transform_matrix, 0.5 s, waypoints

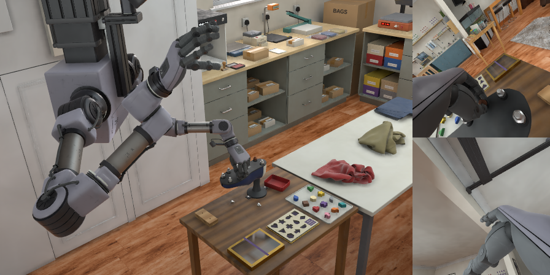R 451 -342 971, 96 26 11, 2 -44 90, 96, tips 15 -12 123, 26 105 124, 5 106 125, -16 106 122, -40 102 103. L 451 342 189, 2 -5 -100, -65 76 -5, 8, tips 12 -36 124, 21 -58 124, 5 -60 126, -11 -40 60, -27 -38 55. Base. Camera 557 -1279 1232, -13 88 -46, 99 11 -7
right matrix: -0.282 0.020 0.959 0.451 0.857 -0.444 0.262 -0.342 0.431 0.896 0.108 0.971; gripper: 0.096; thumb: 0.015 -0.012 0.123; index: 0.026 0.105 0.124; middle: 0.005 0.106 0.125; ring: -0.016 0.106 0.122; little: -0.040 0.102 0.103
left matrix: -0.759 -0.651 0.023 0.451 -0.651 0.757 -0.046 0.342 0.013 -0.050 -0.999 0.189; gripper: 0.008; thumb: 0.012 -0.036 0.124; index: 0.021 -0.058 0.124; middle: 0.005 -0.060 0.126; ring: -0.011 -0.040 0.060; little: -0.027 -0.038 0.055
base: 0.000 0.000 0.000

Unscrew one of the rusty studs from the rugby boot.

right matrix: -0.283 0.018 0.959 0.451 0.857 -0.445 0.261 -0.341 0.431 0.895 0.110 0.972
left matrix: -0.285 -0.957 0.049 0.456 -0.958 0.285 -0.011 0.346 -0.004 -0.050 -0.999 0.189; gripper: 0.000; thumb: 0.023 -0.081 0.096; index: 0.019 -0.036 0.114; middle: 0.005 -0.035 0.111; ring: -0.011 -0.041 0.056; little: -0.027 -0.039 0.051
